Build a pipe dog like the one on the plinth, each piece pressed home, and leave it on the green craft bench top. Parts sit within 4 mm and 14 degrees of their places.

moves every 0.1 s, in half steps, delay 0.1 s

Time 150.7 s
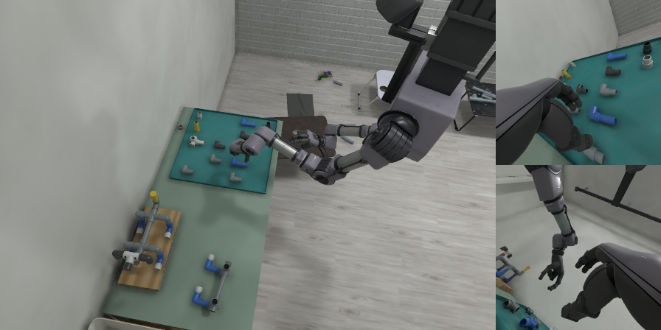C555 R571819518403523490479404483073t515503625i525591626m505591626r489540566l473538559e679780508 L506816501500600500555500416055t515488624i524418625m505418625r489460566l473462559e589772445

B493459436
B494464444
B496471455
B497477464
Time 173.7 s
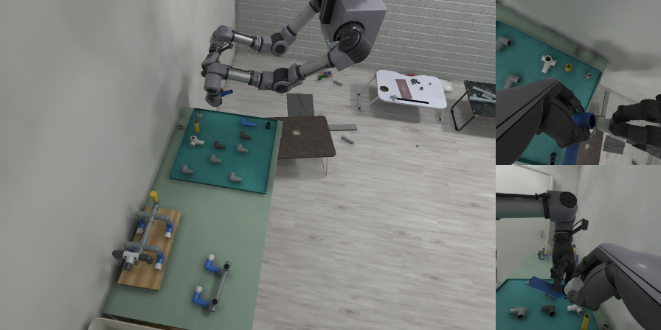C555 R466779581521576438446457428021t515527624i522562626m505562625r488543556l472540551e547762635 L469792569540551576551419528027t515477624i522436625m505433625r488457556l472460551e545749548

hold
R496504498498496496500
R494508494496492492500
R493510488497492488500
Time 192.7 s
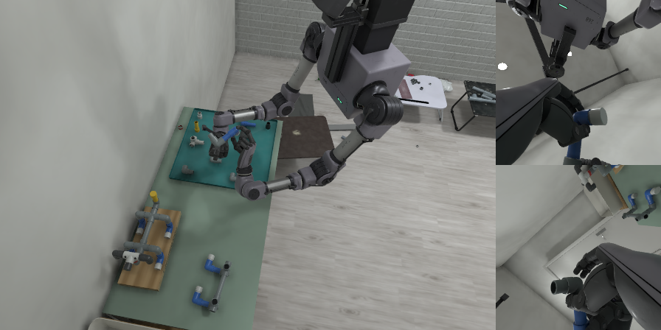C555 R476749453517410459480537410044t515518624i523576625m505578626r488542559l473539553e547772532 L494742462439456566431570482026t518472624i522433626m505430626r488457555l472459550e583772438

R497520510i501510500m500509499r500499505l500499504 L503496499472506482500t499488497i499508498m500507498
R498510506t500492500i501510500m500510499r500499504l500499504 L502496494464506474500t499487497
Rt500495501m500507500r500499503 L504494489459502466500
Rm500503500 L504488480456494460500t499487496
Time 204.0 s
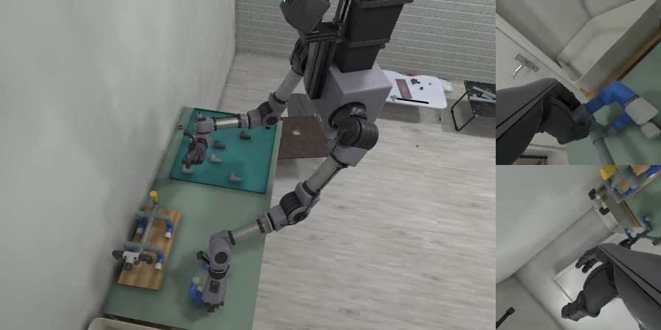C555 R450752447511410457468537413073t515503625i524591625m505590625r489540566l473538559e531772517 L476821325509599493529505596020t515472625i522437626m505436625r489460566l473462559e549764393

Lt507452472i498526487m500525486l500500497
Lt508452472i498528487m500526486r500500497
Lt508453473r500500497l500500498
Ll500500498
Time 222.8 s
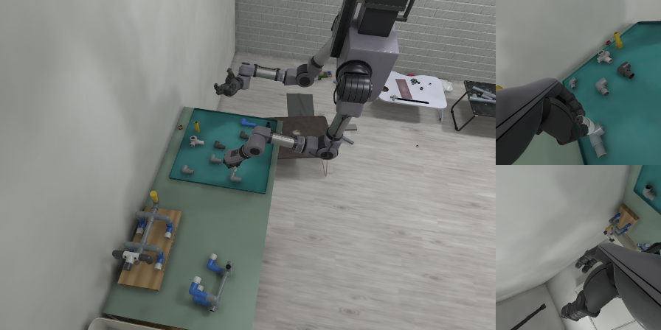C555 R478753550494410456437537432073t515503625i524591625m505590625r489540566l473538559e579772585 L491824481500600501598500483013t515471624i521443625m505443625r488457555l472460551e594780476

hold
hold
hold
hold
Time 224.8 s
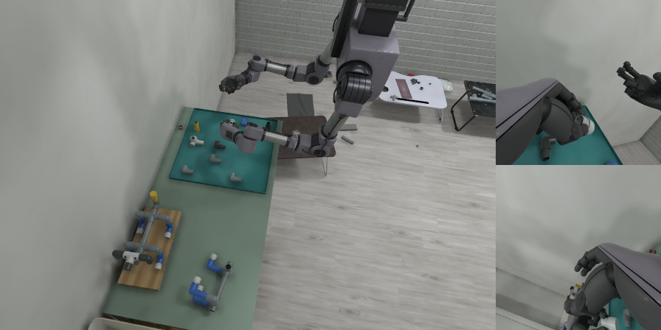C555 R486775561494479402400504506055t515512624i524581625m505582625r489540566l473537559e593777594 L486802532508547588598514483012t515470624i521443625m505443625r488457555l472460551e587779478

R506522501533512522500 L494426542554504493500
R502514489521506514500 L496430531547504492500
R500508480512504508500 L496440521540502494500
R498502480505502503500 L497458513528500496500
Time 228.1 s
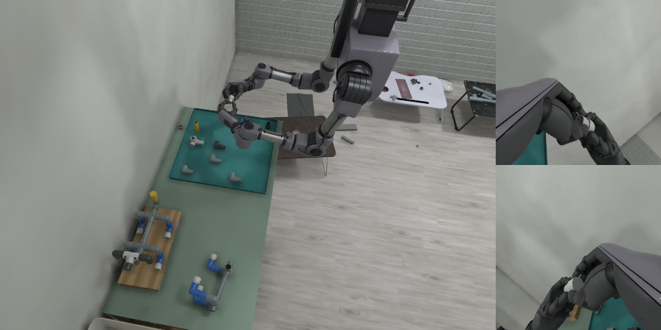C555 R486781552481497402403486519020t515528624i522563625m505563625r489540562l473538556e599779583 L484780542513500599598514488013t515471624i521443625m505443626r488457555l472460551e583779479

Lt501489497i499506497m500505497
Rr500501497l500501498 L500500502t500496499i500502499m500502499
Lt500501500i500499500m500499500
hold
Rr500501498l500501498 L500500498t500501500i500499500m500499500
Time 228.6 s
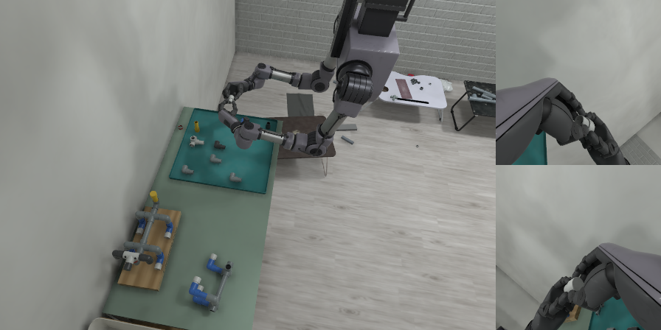C555 R486781552481497402403486519020t515527624i522563625m505563625r488541558l473538553e599779583 L484780543513500599598514488015t514472624i521442625m505442626r488457555l472460551e583779479

Li500499500m500499500
L499502496t500503500i500497500m500497500
Rr500502499l500501499 L497504486498500500500t500507500i501492500m500491500r500501503l500501502
L497508474496500499500t500509500i501488500m500488500r500502506l500501504
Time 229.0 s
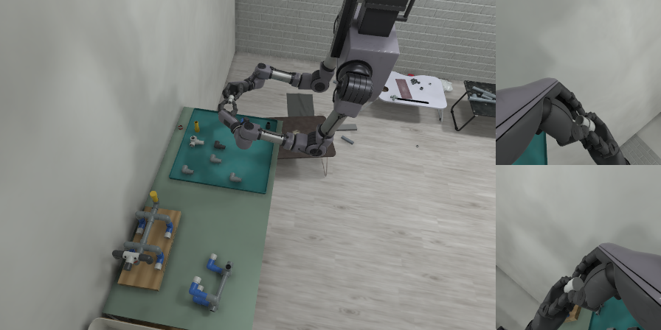C555 R486781552481497402403486519020t515527624i522563625m505563625r488542556l472539551e599779583 L484780542513500599598514488018t514473624i522440625m505440626r488457555l472460551e582779479

L495524466491500494500t501510500i501487500m500487500r500503507l500501504
L492542463483500487500t501510500i501488500m500488500r500502506l500501505
L491564457472498481500t500511500i501489500m500489500r500500505l500501504
L490580451465496477500t500511500i501489500m500489500l500501504
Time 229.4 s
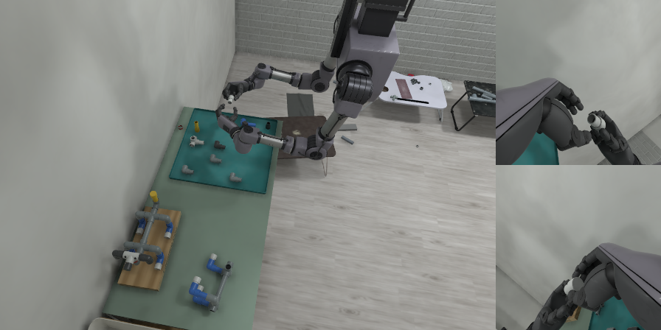C555 R486781552481497402403486519020t515527624i522563625m505563625r488543555l472540550e599779583 L483786536513506599599508487043t515484624i523426626m505426626r489460562l473461555e582779474

L491596449457494470500t500507500
L491598447452490467500t500502500r500500501
R500500500 L491594438450486467500t500499500
L494586430451482469500t500498500
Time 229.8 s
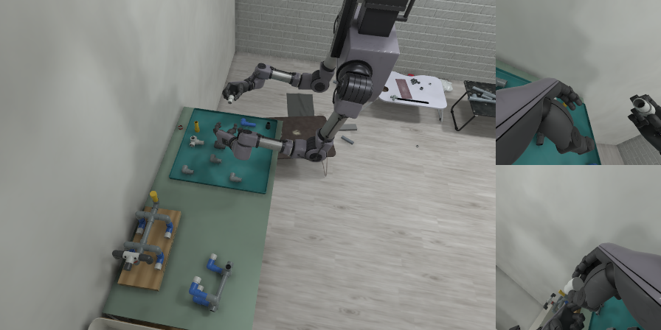C555 R486781552481497402403486519020t515527624i522563625m505563625r488543555l472540550e599779583 L481809522513537592598480495063t515494624i524415626m505415626r489460566l473462559e581778472

L496576421449478472500
L497568415449474472500
L496554413450472474500
L498544409450470478500
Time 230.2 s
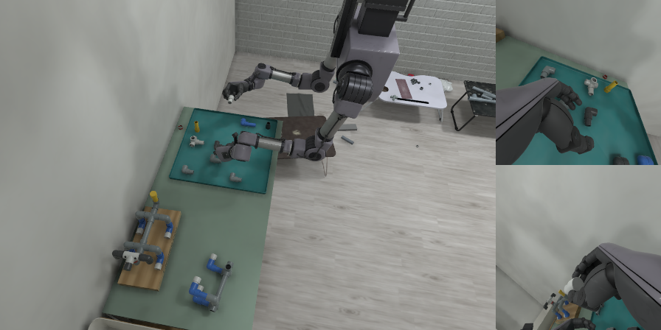C555 R486781552481497402403486519020t515527624i522563625m505563625r488543555l472540550e599779582 L480826504510565576590462521062t515492624i524415626m505415626r489460566l473462559e580778473

L501534404449468482500
L505524405450466484500
L507516405449464488500
L511512406449464490500
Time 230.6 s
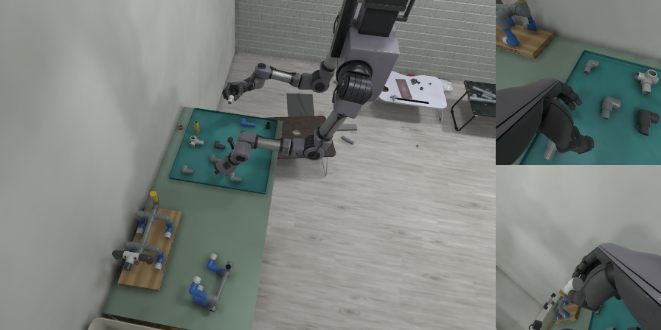C555 R486781552481497402403486519020t515527624i522563625m505563625r488543555l472540550e599779582 L480833482505587549575464556062t515492624i524415626m505415626r489460566l473462559e579778474

L520506408449464492500
L523502416452466494500
L523498432458472496500
L518496447465478499500
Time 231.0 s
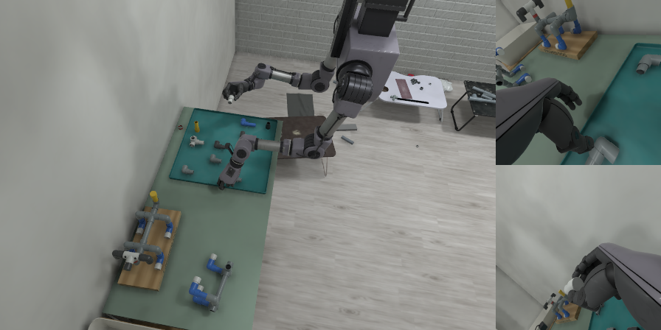C555 R486781552481497402403486519020t515527624i522563625m505563625r488543555l472540550e599779583 L484835464501598520557483580062t515492624i524415626m505415626r489460566l473462559e580778475

L513496465476484501500
L508496480484490501500
L504498491
hold
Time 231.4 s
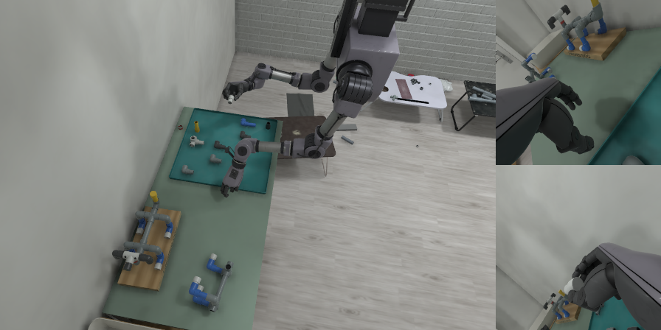C555 R486781552481497402403486519020t515527624i522563625m505563625r488543555l472540550e599779583 L487834454500600501547499588062t515492624i524415626m505415626r489460566l473462559e580778476

hold
hold
B500497496
B498491486
B495481473
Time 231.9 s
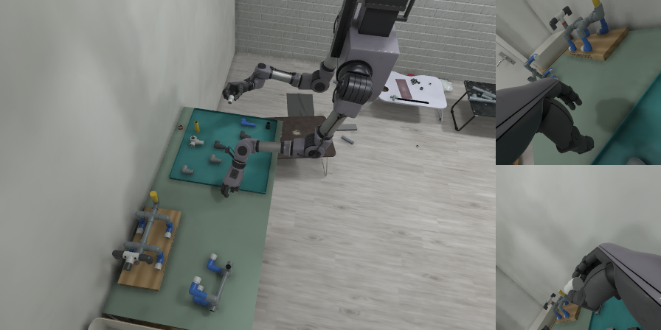C555 R487781552481497402403486519020t515527624i522563625m505563625r488543555l472540550e600779583 L487834454500600500547500588062t515492624i524415626m505415626r489460566l473462559e580778477

B492471459
B489461446
B486455436
B484451429
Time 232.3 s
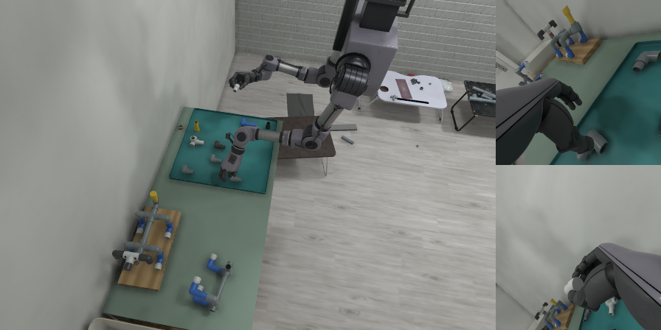C555 R495781577470497405406486530020t515527624i522563625m505563625r488543555l472540550e611779595 L484834480500600500556500583062t515492624i524415626m505415626r489460566l473462559e580778492

B484450426
B484450427
B484452430
B486456436
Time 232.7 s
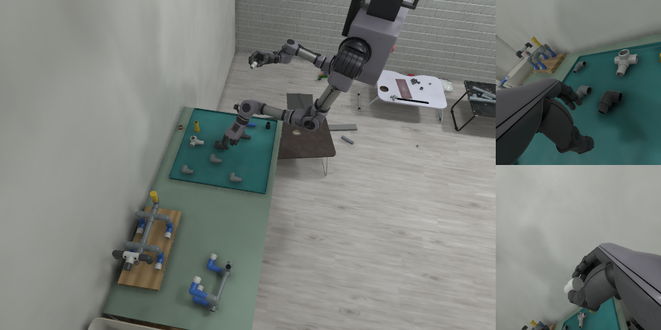C555 R523781628448498415416486552020t515527624i522563625m505563625r488543555l472540550e644779618 L489834536500600500575500567062t515492624i524415626m505415626r489460566l473462559e586778527

B489462446
B491469456
B494479469
B497490485
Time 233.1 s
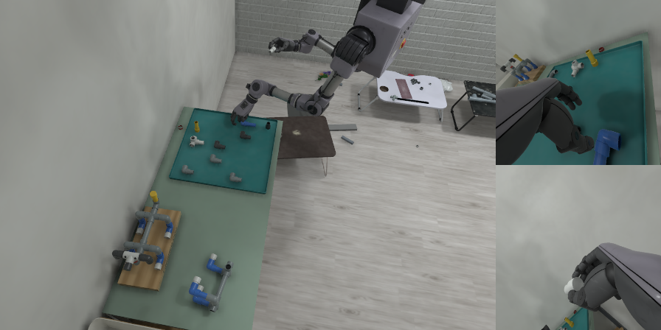C555 R546781654436498423424486563020t515527624i522563625m505563625r488543555l472540550e659779626 L499834568500600500583500555062t515492624i524415626m505415626r489460566l473462559e591778542

hold
hold
hold
hold
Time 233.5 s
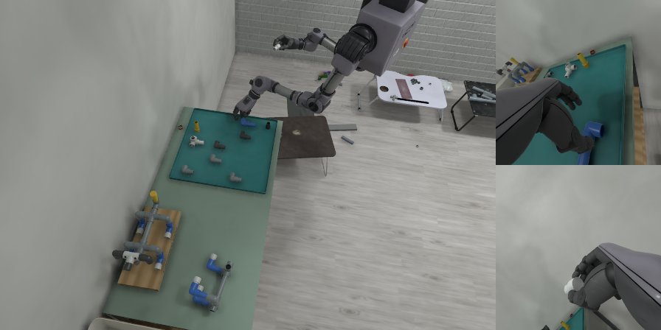C555 R550781657434497425426486565020t515527624i522563625m505563625r488543555l472540550e663779627 L501834572500600500585500553062t515492624i524415626m505415626r489460566l473462559e593778545

hold
hold
L501508499t500498500i500502500m500502500
L503516497t500495500i500505500m500505500
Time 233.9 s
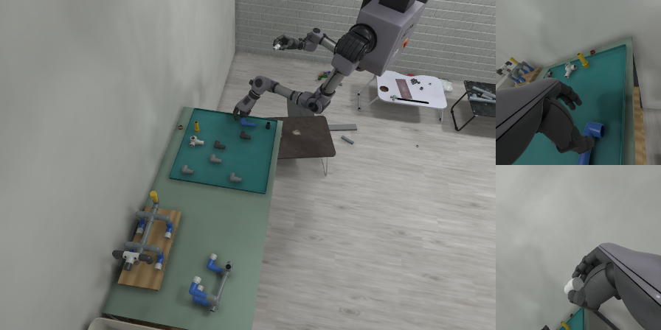C555 R550781657434497425426486565020t515527624i522563625m505563625r488543555l472540550e663779627 L501834573500600500585500553062t515492624i524415626m505415626r489460566l473462559e593778545

L503530497500498500500
L503540497t500495500i500505500m500505500
L503544497t500496500i500505500m500506500
L503546497t500496500i500505500m500506500
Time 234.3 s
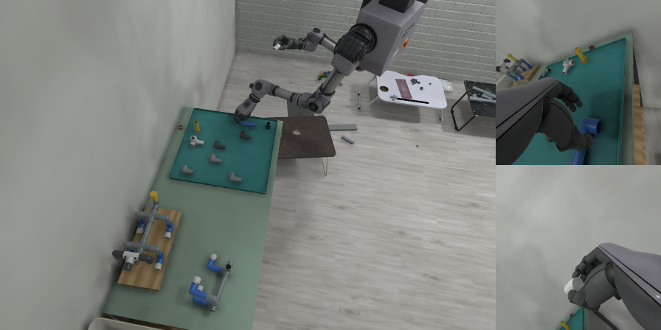C555 R550781657434497425426486565020t515527624i522563625m505563625r488543555l472540550e663779627 L502841572500600500584500554051t515487624i523421626m505420626r489460566l473462559e593778545

L501536499t500496500i500505500m500506500
Rm500491497 L500522500t500496500i500505500m500506500
Lt500496500i499505500m500506500
L500502500t500496500i499506500m500506500
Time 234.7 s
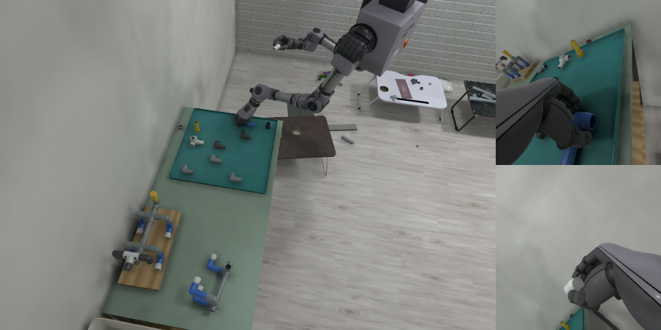C555 R550781657434497425426486565020t515528624i522563625m505563625r488543555l472540550e663779627 L502848572500600500584500554038t515482624i523428626m505429626r489460566l473462559e591778545

Lt500496500i499506500m500506500
Lt500496500i499506500m500506500
Lt499500500i499506500m500501500
Li499506500
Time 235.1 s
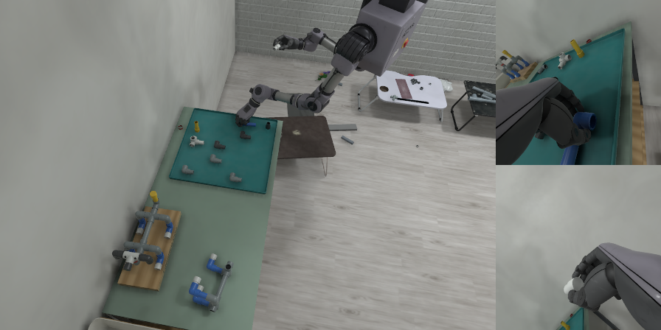C555 R550781657434497425426486565020t515528624i522563625m505563625r488543555l472540550e663779627 L502848572500600500584500554031t515480625i522434626m505434626r489460566l473462559e592778545

Lt500494499i500502499m500504498
L500500500t502484497i500504498m500508497r500500498l500500498
L500494500t502482496i500505498m500509497r500500497
L499484501i499506498l500500497
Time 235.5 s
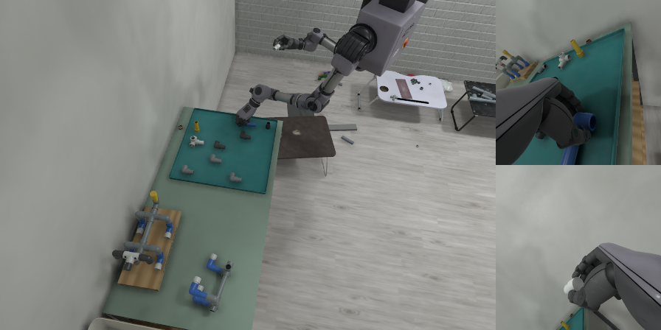C555 R550781657434497425426486565020t515528624i522563625m505563625r488543555l472540550e663779627 L502848572500600500584500554029t515479624i522435625m505434625r489460565l473462558e592778545

L497464500i499507498m500509497r500500497
L497446500i499508498r500500497l500500498
L500436500t501484497l500500498
L501436499t501483496m500510496r500500497l500500498
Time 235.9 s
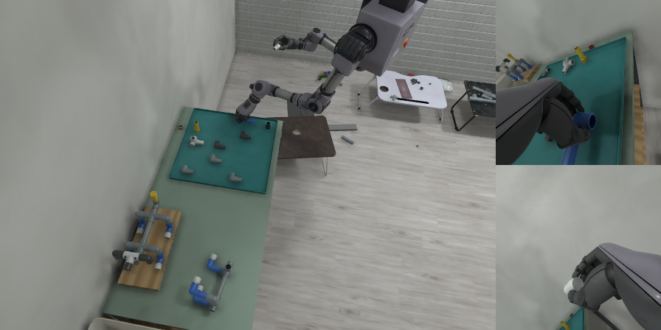C555 R550781657434497425426486565020t515528624i522563625m505563625r488543555l472540550e663779627 L502839572500600500584500554028t515478624i522435625m505434626r489460561l473462555e593778544

L501448499t502481495i499509497l500499498
L500468500t502480495m500511496r500499497l500499498
L500486500t502479495i499510497l500499498
Lr500499498l500499498
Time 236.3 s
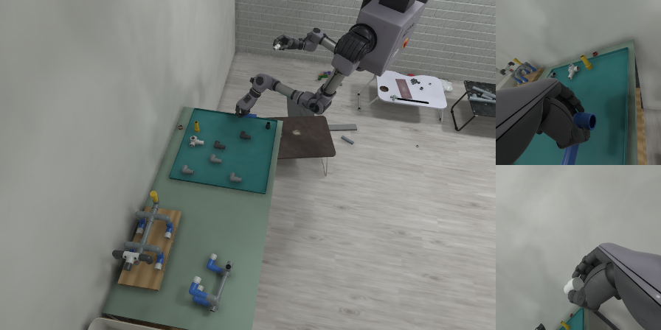C555 R550781657434497425426486565020t515528624i522563625m505563625r488543555l472540550e663779627 L502829572500600500584500554027t515478624i522436625m505435625r488459558l473461553e594779544

Lr500499498
L500500500l500499499
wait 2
R499500499
R497500497 L499500499
hold
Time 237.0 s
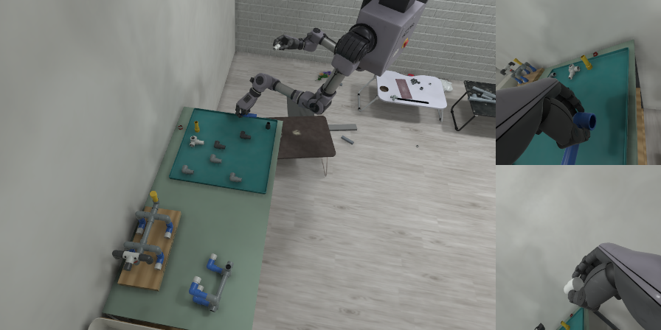C555 R550781657434497425426486565020t515528624i522563625m505563625r488543555l472540550e663779627 L502829572500600500584500554027t515478624i522436625m505435625r488458556l472460551e594779544

hold
hold
B500501501
B499505508
B496513521
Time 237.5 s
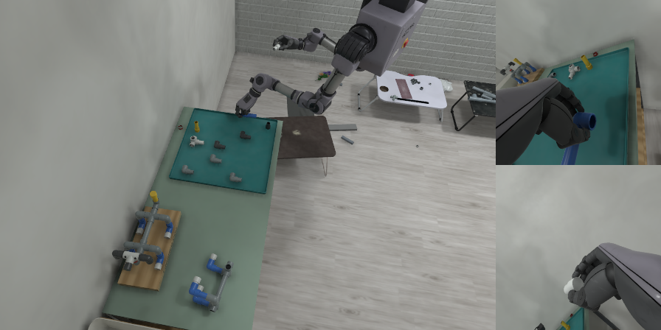C555 R549781657434497425426486565020t515528624i522563625m505563625r488543555l472540550e662779626 L502829571500600500584500554027t515478624i522436625m505435625r488458556l472460551e594779542

B493523536
B490532548
B488539559
B486544568
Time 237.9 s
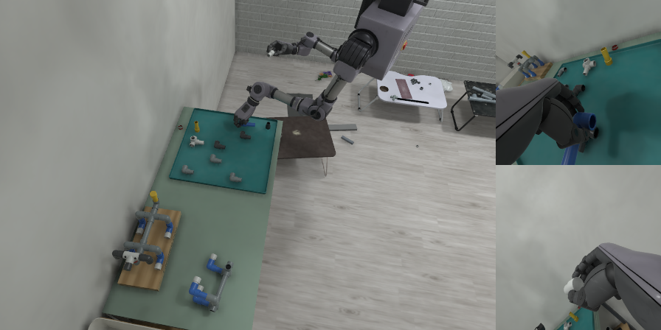C555 R536781634444497417418486556020t515528624i522563625m505563625r488543555l472540550e650779615 L498829544500600500577500563027t515478624i522436625m505435625r488458556l472460551e593779523

B485546572
B484547573
B485546572
B486542566
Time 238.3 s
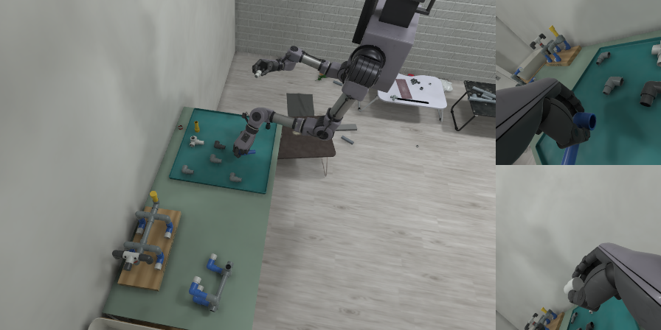C555 R518781587463497407408486537020t515528624i522563625m505563625r488543555l472540550e633779594 L501829491500600500562500578027t515478624i522436625m505435625r488458556l472460551e598779491

B488538559
B491531548
B494522534
B496512519
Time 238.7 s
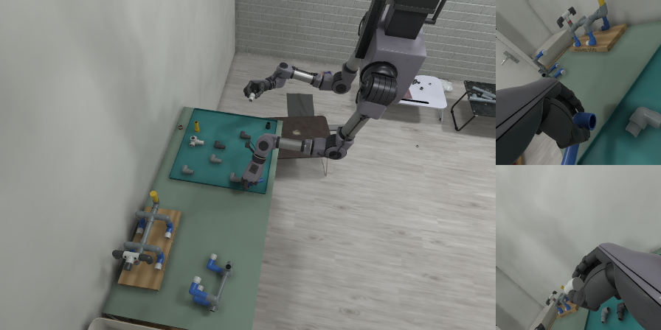C555 R512781550478497402403486522020t515528624i522563625m505563625r488543555l472540550e625779577 L511829452500600500548500588027t515478624i522436625m505435625r488458556l472460551e605779471

hold
hold
hold
hold
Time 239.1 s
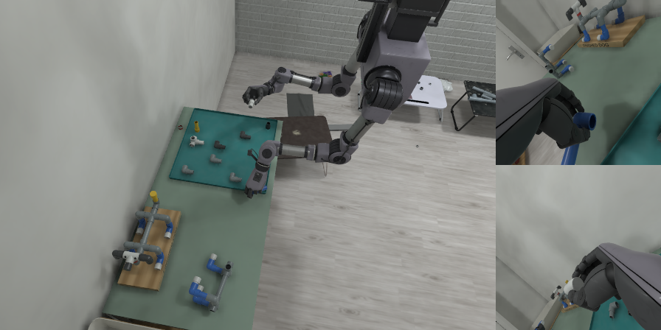C555 R511781546480497402403486520020t515528624i522563625m505563625r488543555l472540550e625779576 L513829448500600500546500589027t515478624i522436625m505435625r488458556l472460551e606779469

hold
hold
hold
R498498498505498503500 L494502511505500497500
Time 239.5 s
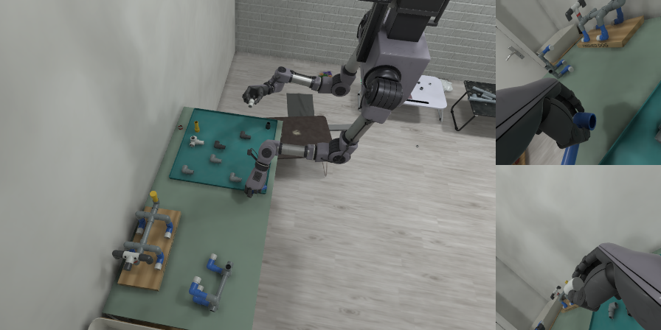C555 R511781546480497402403486520020t515528624i522563625m505563625r488543555l472540550e625779576 L512829448500600500546500589027t515478624i522436625m505435625r488458556l472460551e606779470

R493498497510496506500 L487504527511500496500
R485494497519490510500 L475502554521502491500
R478492494528486515500 L470502578530504485500
R474490495535484519500 L460494601535508484500
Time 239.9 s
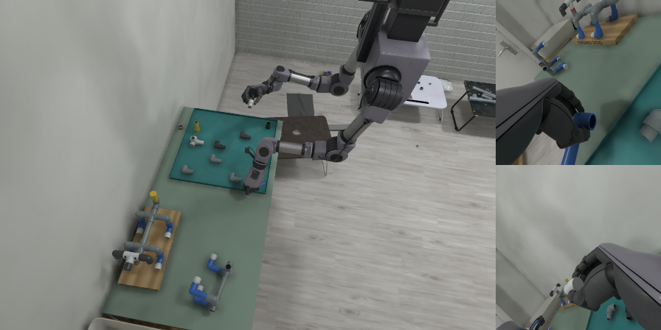C555 R510781545484504401403480515020t515528624i522563625m505563625r488543555l472540550e621778577 L510830454504600509547490588027t515478624i522436625m505435625r488458556l472460551e602778472

R473490498541480522500 L459488615541512483500
R472490504541478522500 L462478621541514481500
R473488506542478524500 L465466622541516483500
R473486510542478524500 L469456621539520483500
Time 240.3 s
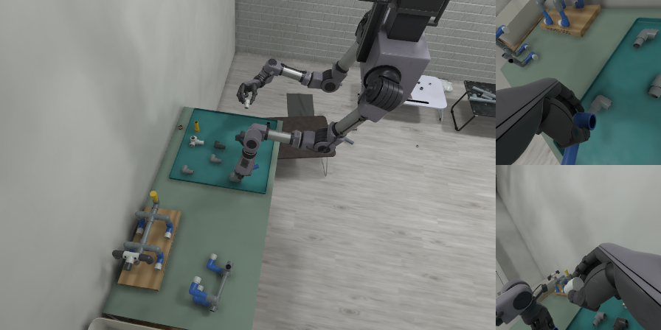C555 R505780545495530405407464493020t515528624i522563625m505563625r488543555l472540550e609774579 L502827479518592535550461577027t515478624i522436625m505435625r488458556l472460551e589772480

R474484514543478521500 L475450620538522486500
R474484520543478521500 L478440617538524486500
R476484522540478522500 L482436614536524488500
R481488518534478517500 L487428611534526489500
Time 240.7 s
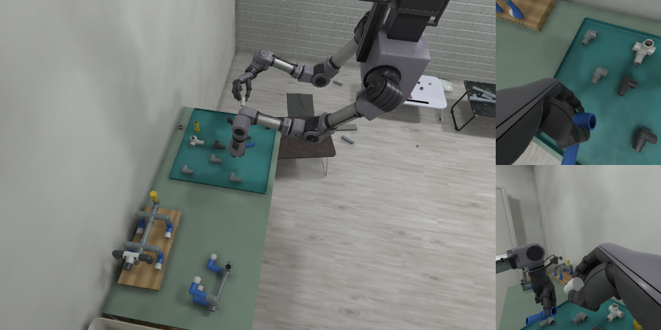C555 R499777549503561421419455462020t515528624i522563625m505563625r488543555l472540550e594766582 L497814509537574557555434551027t515478624i522436625m505435626r488458556l472460551e574761490

R484494514529482512500 L494424606532526489500
R490502502521488510500 L497426593529526492500
R496510493511494506500 L500436576525522493500
R500514492 L503454551517516494500
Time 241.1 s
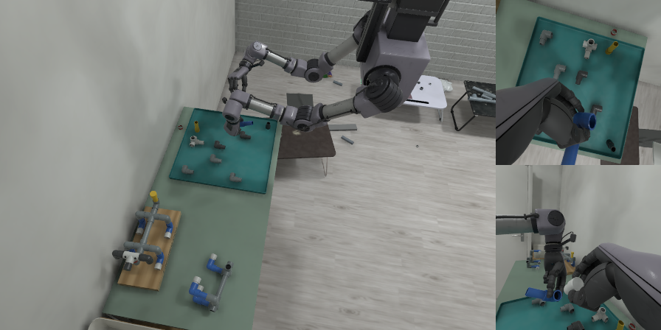C555 R496777552505574433428456446020t515528624i522563625m505563625r488543555l472540550e588762582 L496799529551559563557422526027t515478624i522436625m505435626r488458556l472460551e567754495

R500510492 L502470530512510497500
L501486514
hold
hold
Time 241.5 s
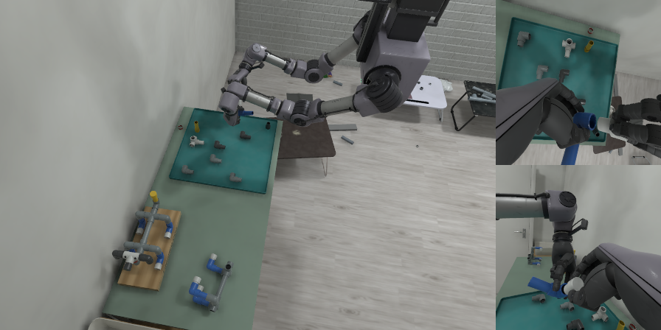C555 R496779550505576435429457445020t515528624i522563625m505563625r488543555l472540550e588762581 L496792537558551563557419514027t515478624i522436625m505435626r488458556l472460551e564750497

hold
hold
hold
R500500502
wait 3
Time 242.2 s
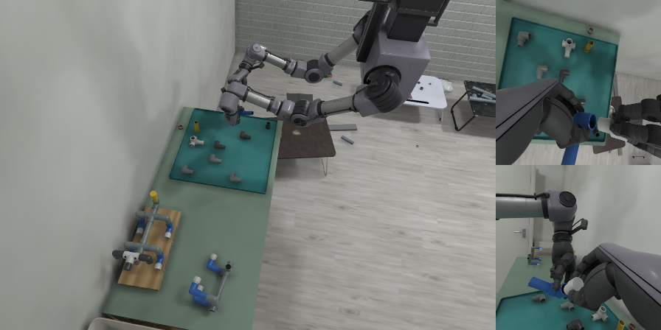C555 R496779550505576435429457445020t515528624i522563625m505563625r488543555l472540550e588762581 L496792537557551564557419514027t515478624i522436625m505435626r488458556l472460551e564750497

R497502497502498498500
R496504491503496497500
R495506485503494495500
R496510482505494495500t503519495m500490496
R499514484
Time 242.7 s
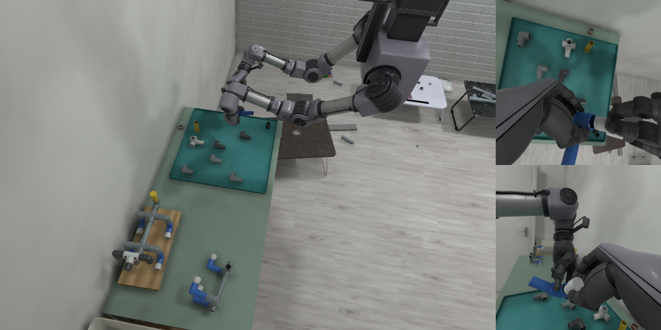C555 R496780549508577436429459442020t515528624i522563625m505563625r488543555l472540550e586760579 L496792537557551564557419514027t515478624i522436625m505435626r488458556l472460551e564750497

R501514485
R502514489
R501510494
hold
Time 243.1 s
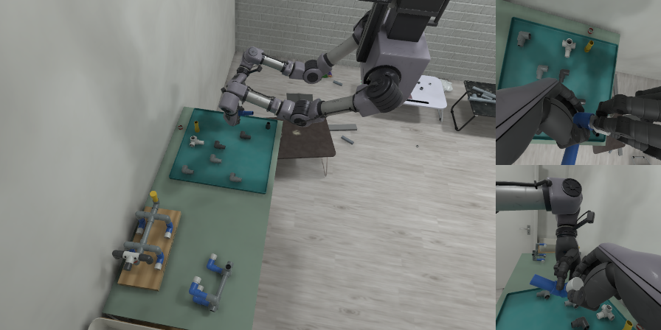C555 R496783546510577438430461440020t516527624i522563625m505563625r488543555l472540550e585760577 L496792537558551564557419514027t515478624i522436625m505435626r488458556l472460551e564750497

R502502498 Li499509498m500512495r500499500
hold
hold
R500502498t502524492i499487496m500488495r500499501l500500501 L500496502t503474493i499512496m500515494
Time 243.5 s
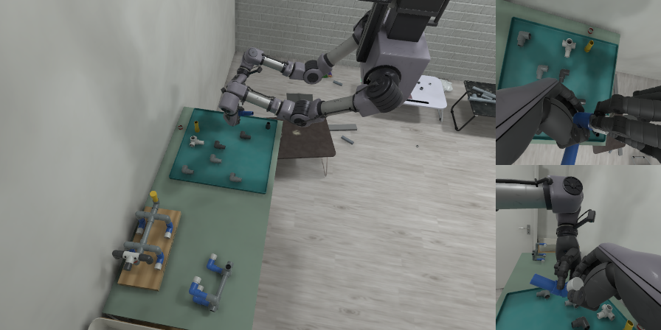C555 R496783545510578438430461440020t516527624i522563625m505563625r488543555l472540550e585760577 L496792537558551564557419514027t515477624i522435626m505434626r488457556l472460551e564750497

R499504496t505540482i498479492m500480490 L499494504t505459483i498520492m500522489r500500501l500500501
R501508494t507549472i498473488m500475486 L497492507t507450474i498526489m500528485
R502512491 L498488511t508450473i498527488m500529484l500500499
R503516487t507550471i498472487m500474485 L499484513l500500499
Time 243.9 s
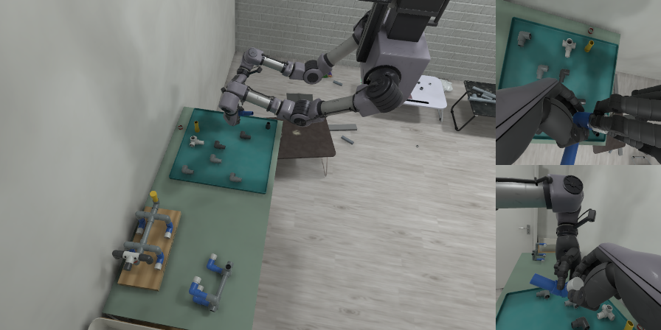C555 R495784545510578438430461441019t515529624i522562625m505562625r488542556l472540551e585760577 L496792537558552563557419515025t514475624i522435625m505434626r488457557l472460552e564750497

R505520485 L497482515t509453475m500531483r500500499
R505520485r500501499 L496482517t508453474m500530484
R507522484 L496480517
L497482517504502501500
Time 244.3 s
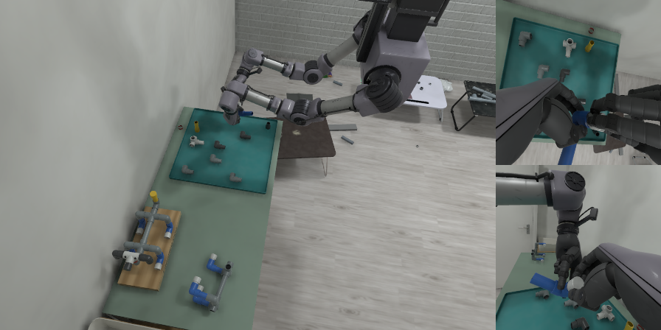C555 R495784544509578438430461441018t515529624i522563625m505563625r488543556l472540551e585760576 L496791537558552563556419515024t512471623i522433626m505429627r488457556l472460551e564749498

L497482515
hold
hold
R506518489 L497486513
R507514492 L498488509
